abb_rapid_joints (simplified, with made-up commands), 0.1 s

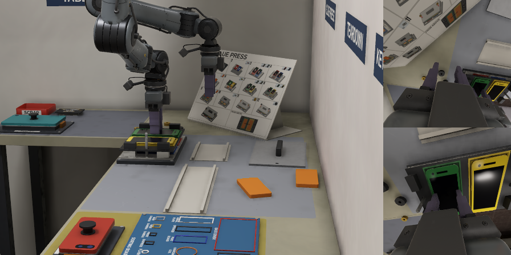R joints -6 2 -87 78 23 -75 64, 42 107 60, 0 0 -100, 0 -100 0, 44. L joints -38 -7 15 119 -23 -80 7, 193 283 142, 0 0 -100, -1 -100 0, 42. Torso joints 765. Base. Camera 380 -1779 556, -12 96 -25, 99 12 -1
T_ROB_R: MoveAbsJ [-6.1,2.1,-87.1,78.1,23.5,-74.6,64.3], v10, fine, tool0;
T_ROB_R: g_MoveTo 44.1;
T_ROB_L: MoveAbsJ [-38.2,-6.7,14.7,118.8,-23.3,-79.6,6.7], v10, fine, tool0;
T_ROB_L: g_MoveTo 41.5;
Set_torso [764.6];
Set_base [0.0,0.0,0.0];

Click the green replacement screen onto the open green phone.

T_ROB_R: MoveAbsJ [-5.6,5.1,-86.1,83.1,24.1,-76.6,63.5], v200, fine, tool0;
T_ROB_L: MoveAbsJ [-38.2,-6.8,14.7,119.0,-23.3,-79.8,6.7], v20, fine, tool0;
Set_base [-0.1,-0.1,0.0];
